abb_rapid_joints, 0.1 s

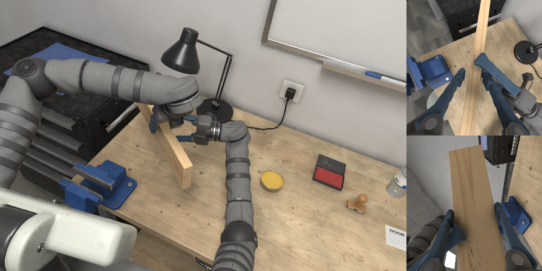R joints 52 4 -23 62 -101 101 -11, 598 87 202, -23 97 0, 0 0 -100, 102. L joints 114 13 -98 93 -140 130 74, 563 66 242, 37 37 -85, 71 -70 0, 47. Camera -64 -210 891, 69 16 -71, 31 -95 9
T_ROB_R: MoveAbsJ [52.5,3.8,-23.4,61.8,-101.3,101.2,-11.3], vmax, fine, tool0;
T_ROB_R: g_MoveTo 102.3;
T_ROB_L: MoveAbsJ [114.5,12.9,-98.2,93.3,-140.3,130.1,73.9], vmax, fine, tool0;
T_ROB_L: g_MoveTo 46.9;

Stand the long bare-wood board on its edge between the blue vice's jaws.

T_ROB_R: MoveAbsJ [52.5,3.8,-23.3,62.0,-101.3,101.1,-11.0], vmax, fine, tool0;
T_ROB_R: g_MoveTo 92.4;
T_ROB_L: g_MoveTo 6.9;
